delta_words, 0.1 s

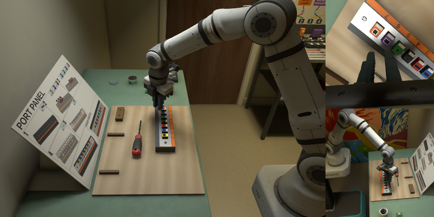R -2 580 787, 1 100 9, 72 6 -69, 15. Base. Camera 674, 2 60 80, 100 -3 0

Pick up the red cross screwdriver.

R left 7 up 4 near 18 tipaway 1 ccw 21 tipright 2
